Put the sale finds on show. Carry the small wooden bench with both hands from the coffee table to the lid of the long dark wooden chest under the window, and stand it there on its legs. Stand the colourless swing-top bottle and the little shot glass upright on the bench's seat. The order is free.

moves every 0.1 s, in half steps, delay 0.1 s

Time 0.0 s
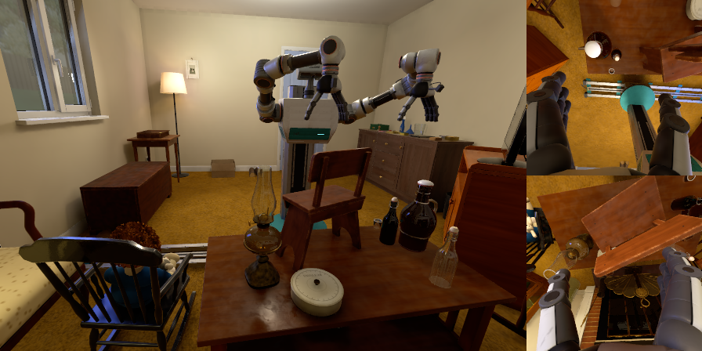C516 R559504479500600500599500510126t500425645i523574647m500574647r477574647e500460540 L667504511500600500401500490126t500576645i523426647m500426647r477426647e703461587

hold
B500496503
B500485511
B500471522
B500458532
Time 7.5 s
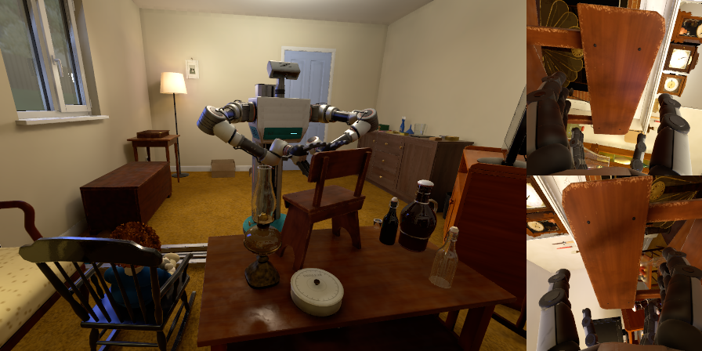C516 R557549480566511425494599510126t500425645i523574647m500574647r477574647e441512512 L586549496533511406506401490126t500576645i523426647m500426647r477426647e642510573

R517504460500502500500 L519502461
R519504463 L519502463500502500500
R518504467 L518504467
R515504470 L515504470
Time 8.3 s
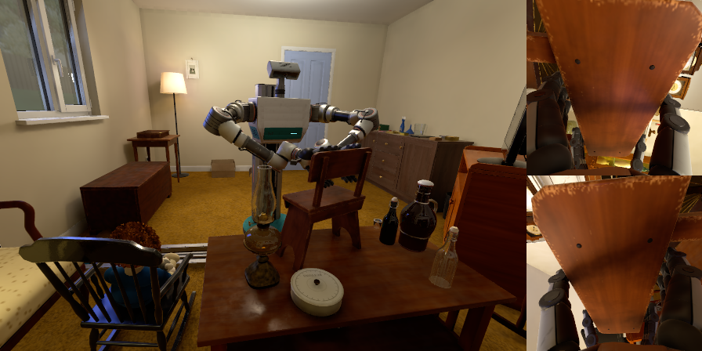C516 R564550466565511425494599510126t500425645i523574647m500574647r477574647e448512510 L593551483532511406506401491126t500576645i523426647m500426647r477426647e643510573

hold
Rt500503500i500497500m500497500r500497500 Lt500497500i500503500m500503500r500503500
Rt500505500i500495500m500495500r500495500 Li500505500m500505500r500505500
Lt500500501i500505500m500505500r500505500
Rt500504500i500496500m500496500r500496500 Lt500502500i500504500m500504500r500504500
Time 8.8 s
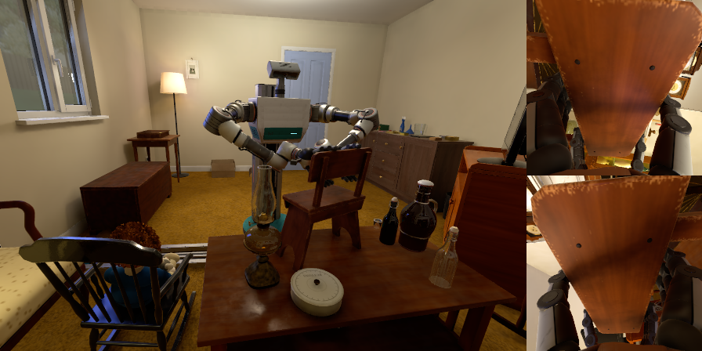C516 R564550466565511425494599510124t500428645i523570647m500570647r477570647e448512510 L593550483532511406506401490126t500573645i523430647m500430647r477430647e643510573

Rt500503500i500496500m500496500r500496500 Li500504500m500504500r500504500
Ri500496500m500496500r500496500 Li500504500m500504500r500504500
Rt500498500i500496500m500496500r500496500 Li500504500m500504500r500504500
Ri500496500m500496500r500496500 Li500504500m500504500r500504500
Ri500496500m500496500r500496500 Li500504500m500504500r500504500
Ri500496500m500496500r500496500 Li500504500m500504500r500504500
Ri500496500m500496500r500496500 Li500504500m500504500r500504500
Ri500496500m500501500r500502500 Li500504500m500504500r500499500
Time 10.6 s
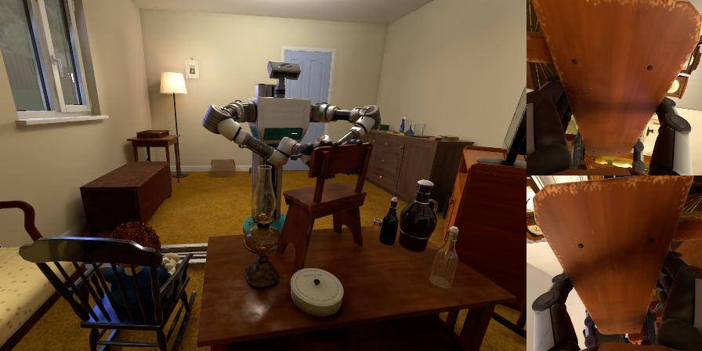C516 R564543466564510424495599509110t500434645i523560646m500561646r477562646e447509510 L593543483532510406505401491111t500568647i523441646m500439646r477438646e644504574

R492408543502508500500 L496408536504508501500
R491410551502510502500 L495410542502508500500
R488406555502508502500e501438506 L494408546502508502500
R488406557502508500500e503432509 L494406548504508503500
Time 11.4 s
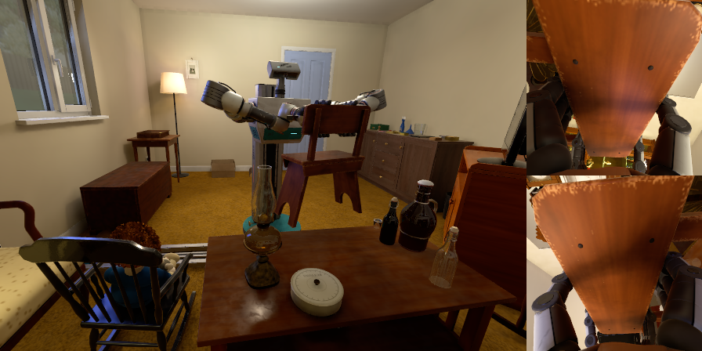C516 R559503488555511417496599510110t500433645i523560646m500561646r477561646e447481513 L590503500520510403504401490112t500570646i523441646m500440646r477439646e656479590

R493454529502506502500 L496454524
R496474513 L498474512504502501500
R499490504 Lt500480505r500518502
R500498502502500500500
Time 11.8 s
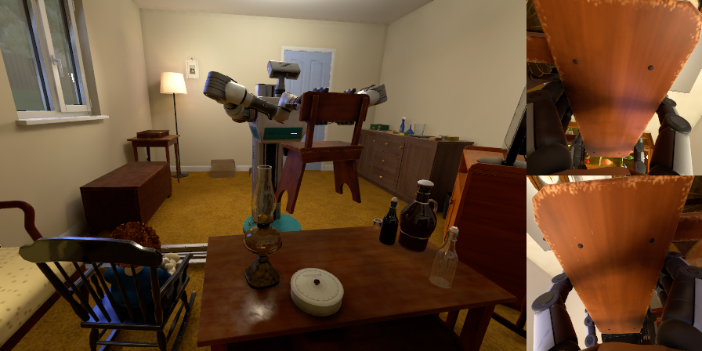C516 R558496492552510415496599510110t500433645i523560646m500561646r477561646e448477514 L589496504517510402504401490112t500570646i523441646m500440646r477439646e657476593

hold
hold
hold
R497496504 L499496504506500503500
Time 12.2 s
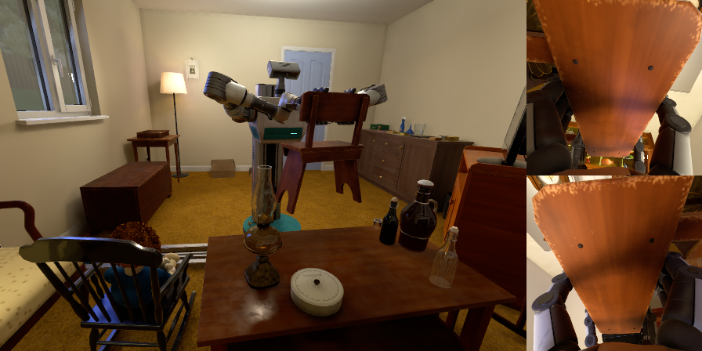C516 R558496492552510415497599510110t500433645i523560646m500561646r477561646e449477514 L589496504517510402503401490112t500570646i523441646m500440646r477439646e657476593

R497494504
L499494504
hold
L499496504
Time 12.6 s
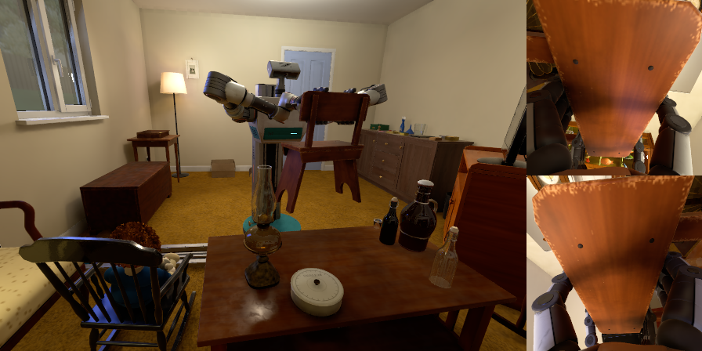C516 R558495493552510415496599510110t500433645i523560646m500561646r477561646e448477514 L589495504517511402504401490112t500570646i523441646m500440646r477439646e657476593

hold
Lt500481505i500517502m500519502 B500500498
B500500493
B500500484
B500500476
B500500468
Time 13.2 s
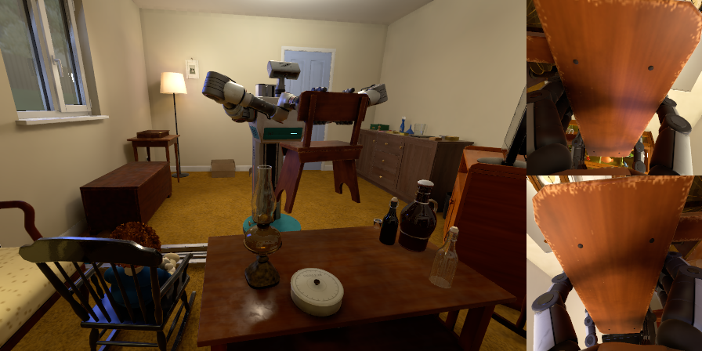C516 R555495492550510414496599510110t500433645i523560646m500561646r477561646e446477516 L586496503515511402504401490112t500570646i523442646m500440647r477439647e656476590

R497496504 B500500460
B500500453
B500500446
Rt500524503i500482502m500482502r500482502 B500500440
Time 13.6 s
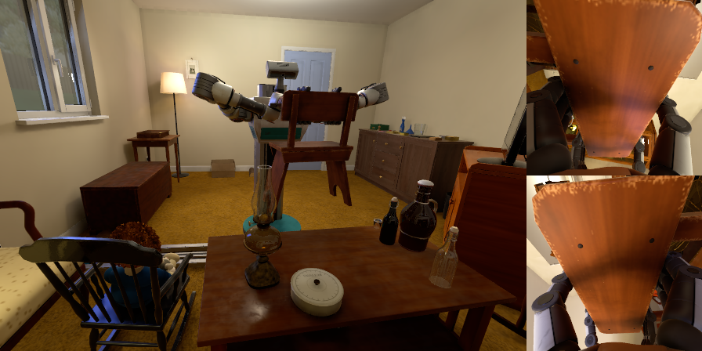C516 R534496488538510408498599510110t500433645i523560646m500561646r477561646e426477529 L567496495501511401502401489112t500570646i523442646m500440647r477439647e646476569

Lt500482505r500518502 B500500435
B500500430
B500500426
R499496504504500501500 B500500423
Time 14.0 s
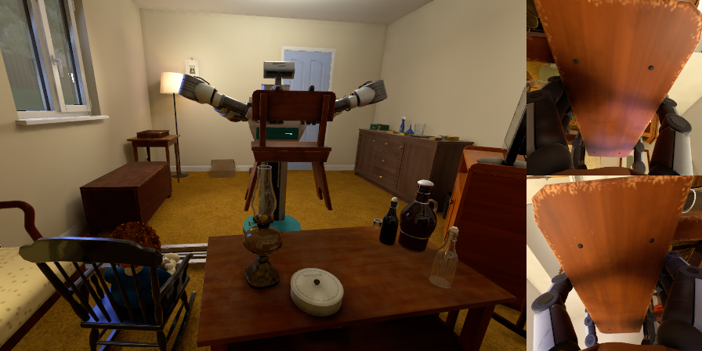C516 R502496489519510402500599511110t500433645i523559646m500561647r477561646e405477551 L536496488481511402500401489112t500571646i523442647m500441647r477439647e628476544

B500500421
B500500419
L501494504504500501500 B500500418
R501496504504500501500 B500500417
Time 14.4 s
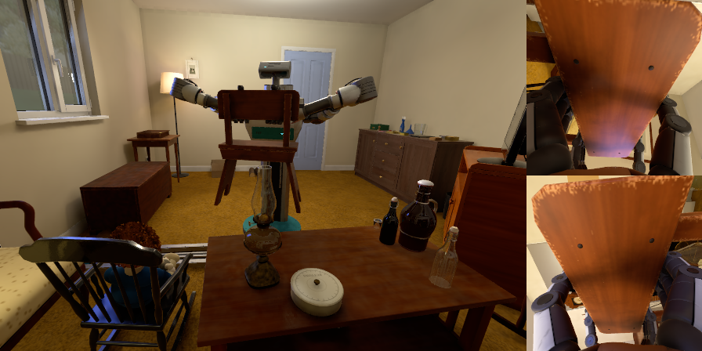C516 R470496496498511401502599511110t500433645i523559646m500560647r477561646e390477573 L503496488461511409497401489112t500571646i523442647m500441647r477439647e609476526

L501496504504500501500 B500500418
B500500421
B500500424
Lt500483505 B500500427
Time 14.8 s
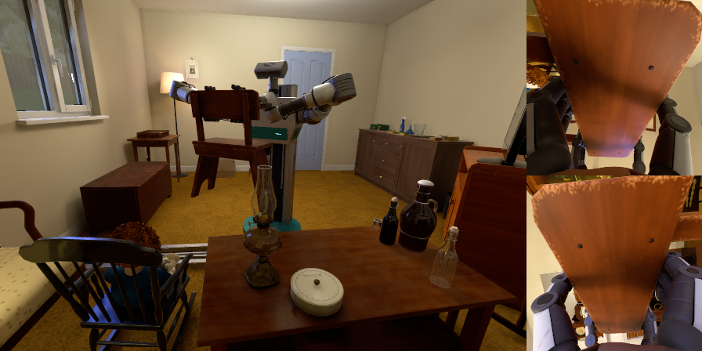C516 R436496512473511404505599510110t500433645i523559646m500560647r477561647e378477607 L466496497439511421495401490112t500571646i523442647m500441647r477439647e577476508

B500500431
B500500436
B500500441
B500500448
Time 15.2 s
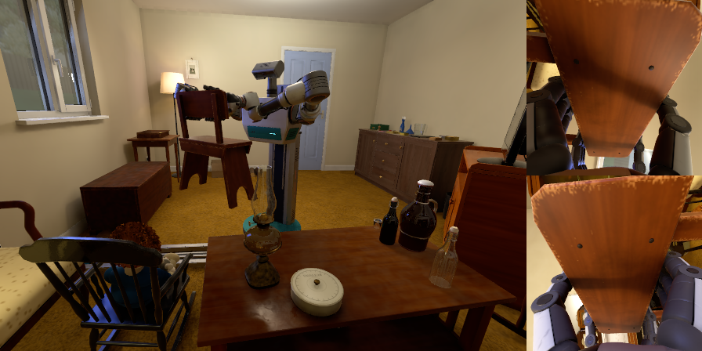C516 R411496533454511412507599509110t500433645i523559646m500560647r477561647e374477638 L437496512424511436493401491113t500571646i523442647m500441647r477440647e548476498

B500500455
B500500462
B500500469
B500500477
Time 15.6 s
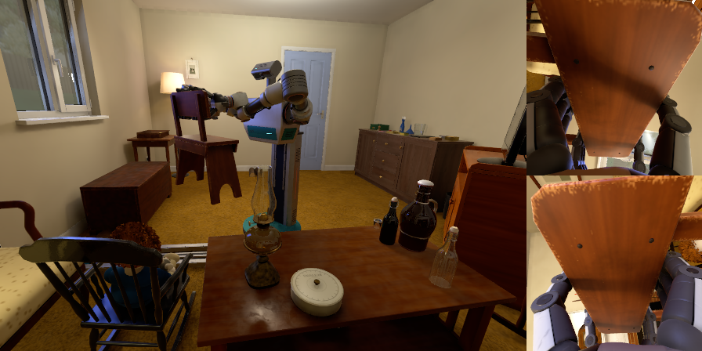C516 R396496550442511420508599508110t500433645i523559646m500560647r477561647e375476659 L419496525416511447492401492113t500571646i523442647m500441647r477440647e527476496

B500500486
B500500494
B502499497
B505497494
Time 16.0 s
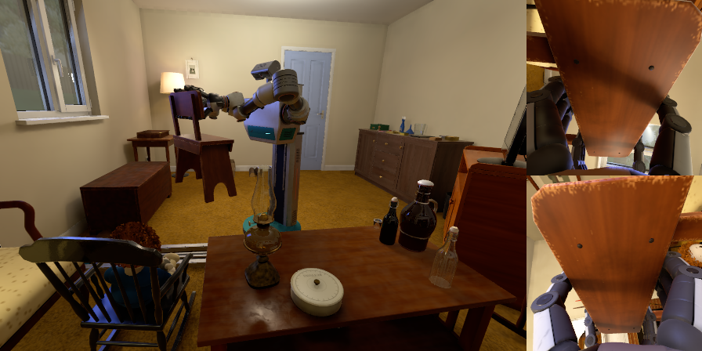C516 R392496556438511423508599508110t500433645i523559646m500560647r477561647e376476666 L414496530413511451492401493113t500571646i523442647m500441647r477440647e520476496

R500496502502500498500 B509494489
B513491484
B517489479
L500496502 B521487474
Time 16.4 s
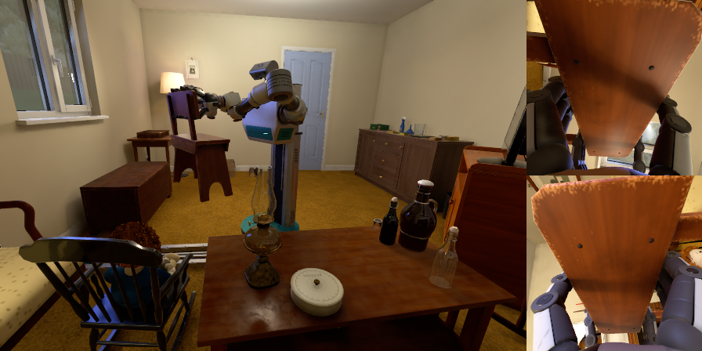C516 R384495560435511425509599507110t500433645i523559646m500560647r477561647e370476672 L405496533411511455492401493113t500572646i523442647m500441647r477440647e507476495

B525484469
L502496502503500496500 B530482465
R499498504502500498500 L499496504 B535481461
B539480457
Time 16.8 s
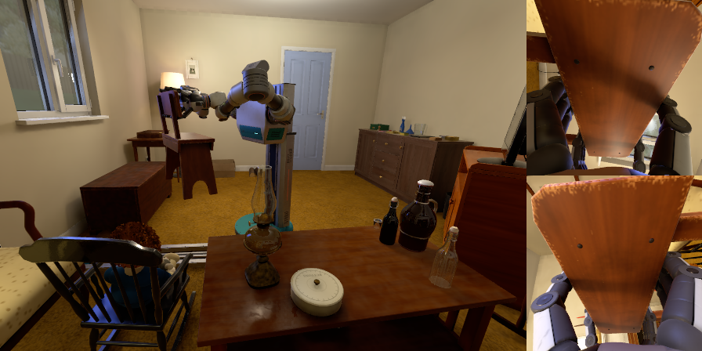C516 R366495570429511431509599506110t500433645i523559646m500560647r477561647e363476681 L385495542408511462491401494113t500572646i523442647m500441647r477440647e486476495

B544479454
B548479451
B553479448
B557480445
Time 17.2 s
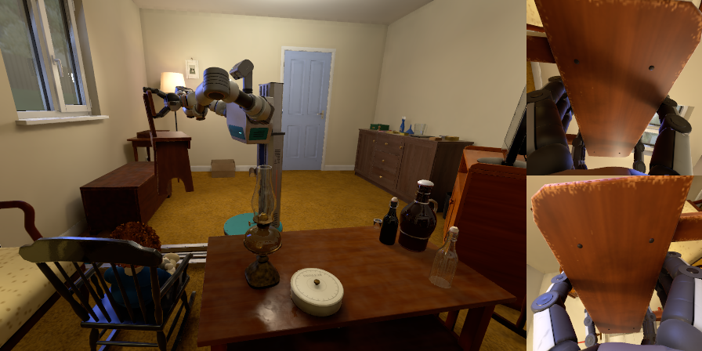C516 R337495587420511441510599505110t500433645i523559646m500560647r477561647e349476698 L351496557404511475490401495113t500572646i523442647m500441647r477440647e445476496

B561482442
B565484440
B568485439
B570488438
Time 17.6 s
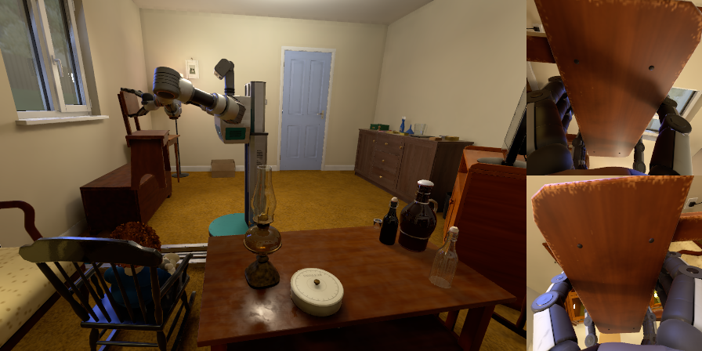C516 R303495610411511456511599503110t500433645i523559646m500560647r477561647e334476717 L312496577401511492489401497113t500572646i523442647m500441647r477440647e394476502

B572492437
B573495436
R504496499502500498500 B574499436
B573503437
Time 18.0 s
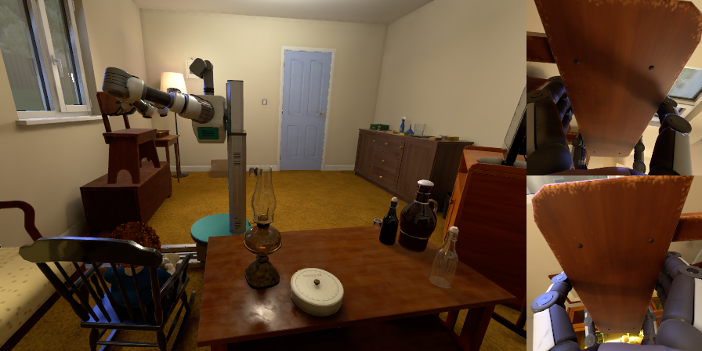C516 R269495636404511474511599501110t500433645i523559646m500560647r477561647e321476735 L272496603401511512489401499113t500572646i523442647m500441647r477440647e338476513

Rt500523503i500482502 B572506438
B570509438
B567512439
B564514442
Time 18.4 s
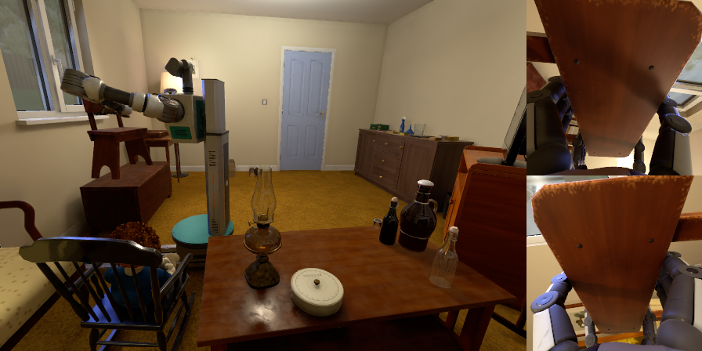C516 R241496662401511493511599499110t500432645i523559647m500560647r477561647e311476749 L237496628405511530489401501113t500572646i523442647m500441647r477440647e285476527

R504494499502500500500 B560516444
L504494499499500494500 B555518447
R504496499 B551519449
B547520452
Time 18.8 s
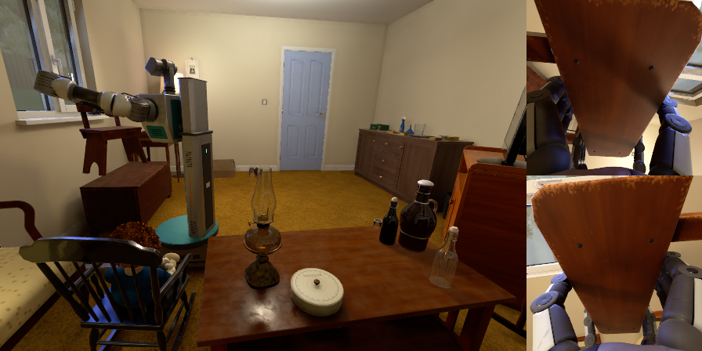C516 R222496684401510510510599498110t500432645i523559647m500560647r477560647e306477758 L212496652412511546489401503113t500572646i523442647m500441647r477440647e242476544

B542520456
B537518460
B532517464
B527517468
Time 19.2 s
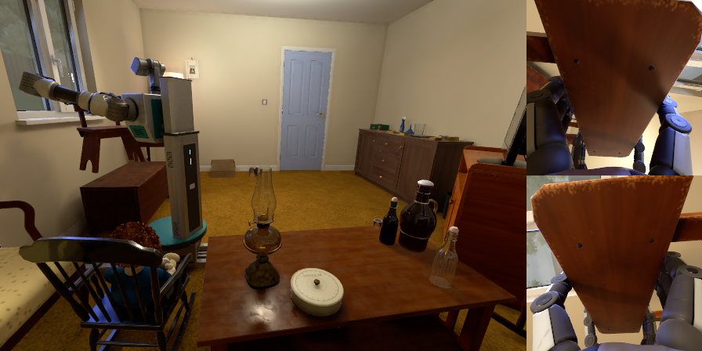C516 R211496701403511523510599496110t500432645i523559647m500560647r477560647e304477763 L197496670419511558490401504113t500572646i523442647m500441647r477440647e212476559

R507494497 B523515472
L505494495499500494500 B519512477
B514510482
B510507487
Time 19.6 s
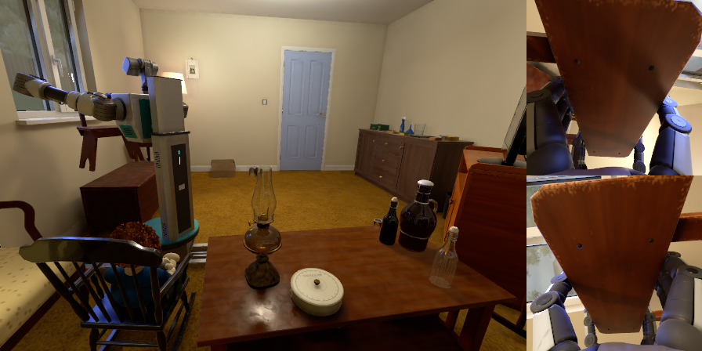C516 R206496711406511532510599495110t500432645i523559647m500560647r477561647e304477764 L189496682425511565490401505113t500572646i523442647m500441647r477440647e193476571

B507504492
B503502496
hold
hold
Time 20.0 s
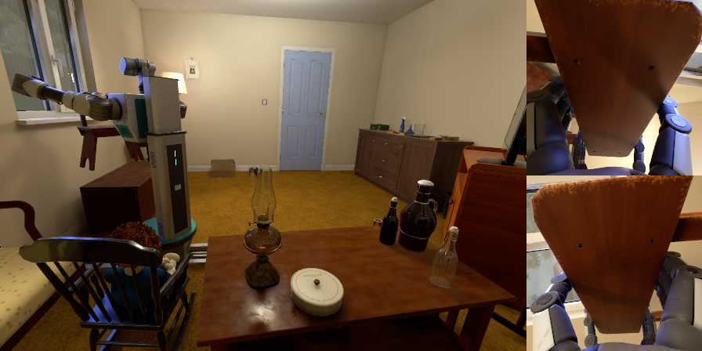C516 R205496714407511534510599495110t500432645i523559647m500560647r477560647e304477765 L188496685426511567490401505113t500572646i523442647m500441647r477440647e190476573

hold
hold
hold
R495504517504500501500 L495504515501498496500
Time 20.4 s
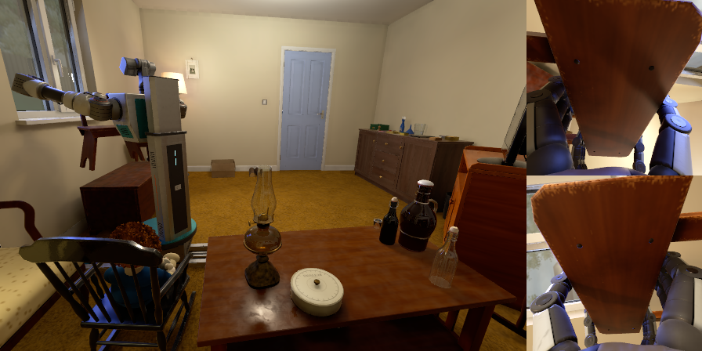C516 R205496714407511534510599495110t500432645i523559647m500560647r477560647e304477765 L188496685426511567490401505113t500572646i523442647m500441647r477440647e190476573

R485514538504498501500 L488514536
R475526561502496500500 L479524559497498493500
R469532574500496500500 L473530570497496493500
R468534580500496500500 L472534576
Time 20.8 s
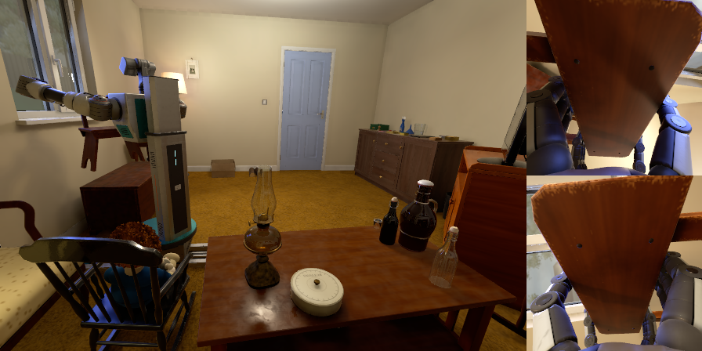C516 R202499721406510533509600496110t500432645i523559647m500560647r477560647e308481768 L185499692425510566490401504113t500572646i523442647m500441647r477440647e189479580

R468534580502494500500 L472534576499496494500
R468534580 L472532576497496495500
R467534582500496500500e522526512 L472534578497496495500e516520572
R465534581500494498500e517524509 L472534576497496493500e520522573
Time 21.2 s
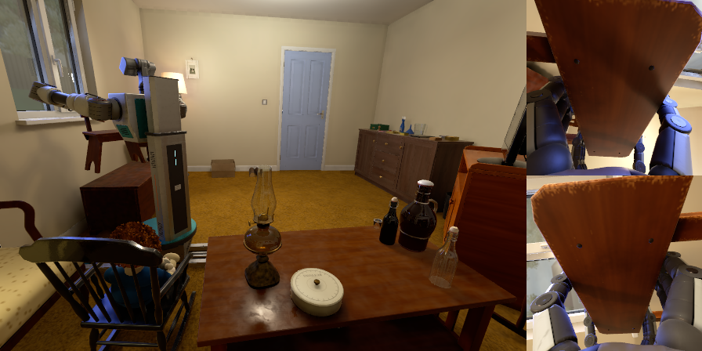C516 R192509741405509530509600496110t500432645i523559647m500560647r477560647e316491773 L176509711423509563491400504113t500572646i523442647m500441647r477440647e191486600

R466534579502494498500e511528508 L472534576499496494500e524524573
R468534580e505532505 L472534576499496494500e524528569
R468532580500496500500e500534502 L470532576497496493500e528530570
R466532579500494500500e496536501 L470532576497496493500e533532569
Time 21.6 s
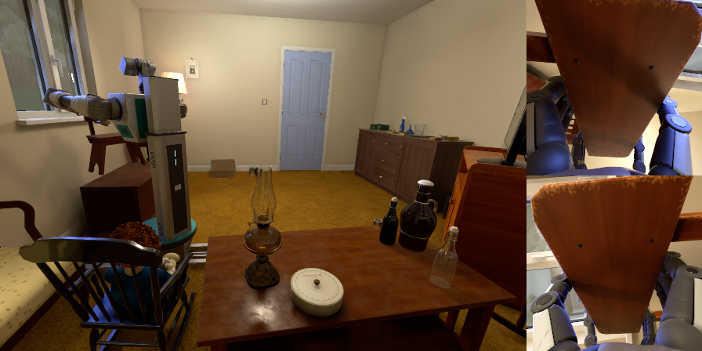C516 R185516757404509527509600497110t500432645i523559647m500560647r477560647e317496774 L170517727421509560491400503113t500572646i523442647m500441647r477440647e194491612

R466532579 L472532576497496495500e540536574
R466534577502496500500 L473536574e546536575
R467536573502496500500 L473538570499498494500e549540569
R475540559500496500500 L480540557499496494500e548546561
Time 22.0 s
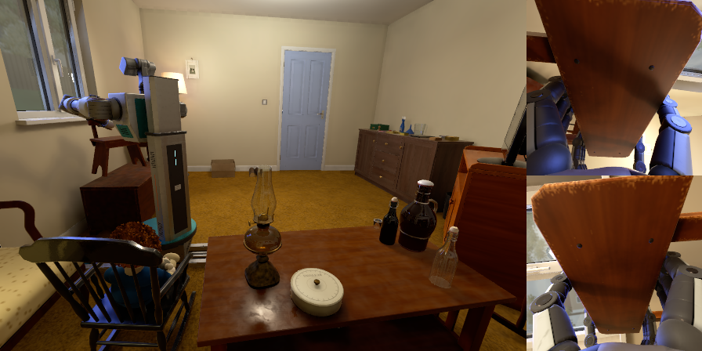C516 R176525774403509524509600498110t500432645i523559647m500560647r477560647e315506774 L162525744419509558491400503113t500572646i523442647m500441647r477440647e203500627

R483544542 L487544540e542544550
R492550523 L494550521e529540531
R499550508 L501550506e517534517
R500544500 L502544498e508526510
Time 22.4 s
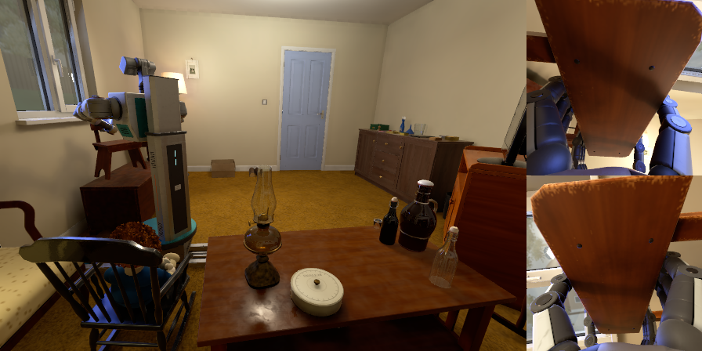C516 R172536785403509522509600498110t500432645i523559647m500560647r477560647e312522770 L158536754418509556491400502113t500572646i523442647m500441647r477440647e212511638

R502528498 L502528498e505516507
R503518496 L503518496
R503512496 L503512496
R500510498 L503510496e500518500
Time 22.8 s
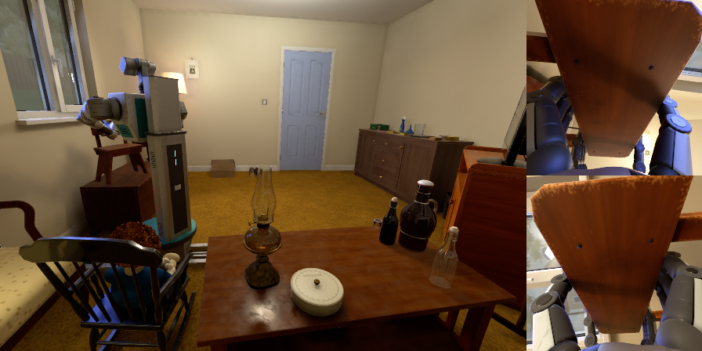C516 R172545785403509522509600498110t500432645i523559647m500560647r477560647e311532768 L158545754418509556491400503113t500572646i523442647m500441647r477440647e214517639

R502510498 L503510496e502522500
R502508498 L503508496e500512502
R502506498502500498500 Lt500481505i500515502m500515501r500515501e496502501
Rt500525504i500485501m500486501r500485501 L500506498
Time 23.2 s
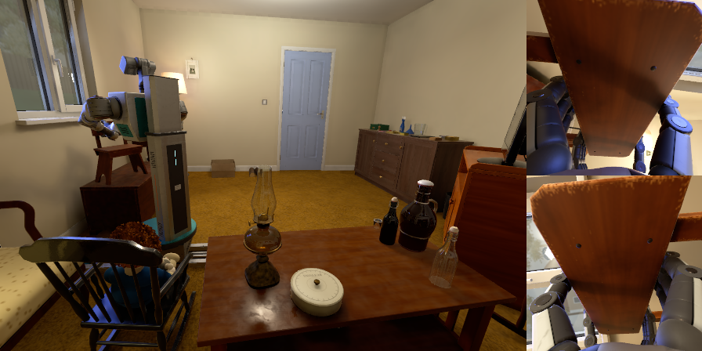C516 R172546785403509522508600497110t500431644i523557647m500558647r477559647e311535766 L159547754418510556491400503113t500574645i523444647m500443647r477441647e215521639

hold
R500506498500500500500t500519504i500490501m500490501r500490501 L500508498500500500500t500485505i500509501m500510501r500510501
Rt500507502i500497501m500497501r500497501 Lt500495502i500503500m500503500r500503500
Rt500499500i500501500m500501500r500501500 Lt500500501i500499500m500499500r500499500
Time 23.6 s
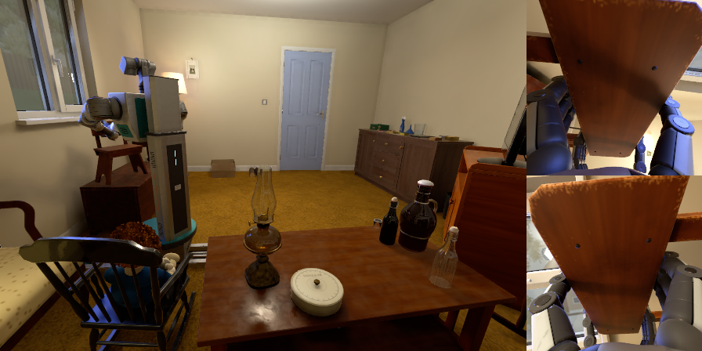C516 R172547785403509522509600497110t500430644i523556647m500558647r477559647e311534766 L158547754418509556491400504113t500575644i523445648m500444648r477442647e215521640

Ri500502500m500502500r500501500 Lt500501500i500499500m500498500r500498500
Rt500499500i500502500m500502500r500502500 Lt500500501i500498500m500498500r500498500
Rt500499500i500502500m500502500r500503500 Li500498500m500498500r500497500
Rt500496500i500506500m500507500r500507500 Li500493500m500493500r500492500
